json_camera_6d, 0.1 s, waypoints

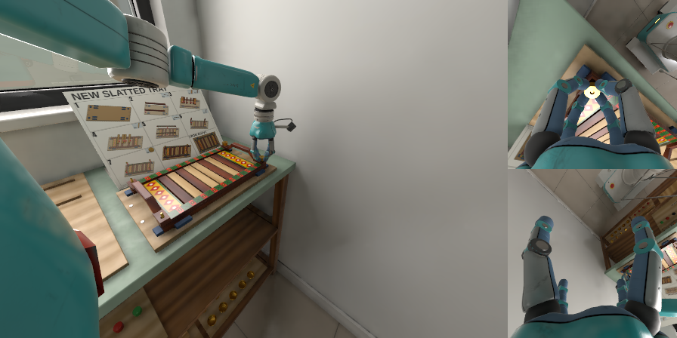R 291 -130 88, 0 85 53, -74 -35 57, 126, tips 0 -73 123, 72 0 123, 0 72 123, -72 0 123. L 28 -42 580, -1 85 52, 68 39 -62, 16, tips 0 14 122, 15 0 123, 0 -15 123, -15 0 123. Base. Head 42 32. Camera 331, 0 -85 -53
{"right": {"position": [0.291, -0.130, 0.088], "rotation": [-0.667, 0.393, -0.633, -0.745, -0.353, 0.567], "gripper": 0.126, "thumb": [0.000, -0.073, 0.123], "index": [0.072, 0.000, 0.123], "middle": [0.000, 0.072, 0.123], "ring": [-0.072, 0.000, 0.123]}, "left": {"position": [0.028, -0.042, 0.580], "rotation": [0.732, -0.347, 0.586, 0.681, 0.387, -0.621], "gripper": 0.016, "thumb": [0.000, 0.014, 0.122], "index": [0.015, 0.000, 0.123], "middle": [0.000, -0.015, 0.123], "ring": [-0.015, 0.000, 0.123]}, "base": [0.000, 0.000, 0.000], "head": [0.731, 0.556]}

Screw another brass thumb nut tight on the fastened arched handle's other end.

{"right": {"position": [0.290, -0.130, 0.087], "rotation": [-0.667, 0.394, -0.632, -0.745, -0.353, 0.567], "gripper": 0.126, "thumb": [0.000, -0.073, 0.123], "index": [0.072, 0.000, 0.123], "middle": [0.000, 0.072, 0.123], "ring": [-0.072, 0.000, 0.123]}, "left": {"position": [0.028, -0.042, 0.580], "rotation": [0.738, -0.343, 0.581, 0.675, 0.391, -0.626], "gripper": 0.021, "thumb": [0.000, 0.017, 0.122], "index": [0.018, 0.000, 0.123], "middle": [0.000, -0.018, 0.123], "ring": [-0.017, 0.000, 0.123]}, "base": [0.000, 0.000, 0.000], "head": [0.715, 0.551]}
